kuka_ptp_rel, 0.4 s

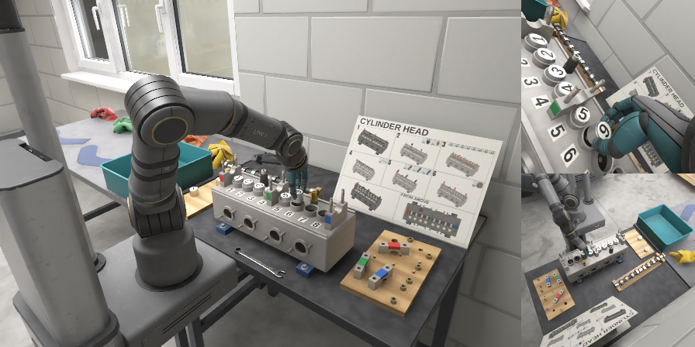R joints -60 -29 -80 131 -13 25 -30, 411 -97 955, 0 0 -100, 97 26 0, 25, tips 13 20 104, 20 57 105, 6 57 105. Torso joints 522. Base. Camera -276 -609 1433, 66 61 -44, 66 -75 -5

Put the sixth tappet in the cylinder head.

PTP_REL {A1 -0.71, A2 0.00, A3 -1.04, A4 0.45, A5 -0.13, A6 -0.83, A7 -0.20}
GRIP(10.6)
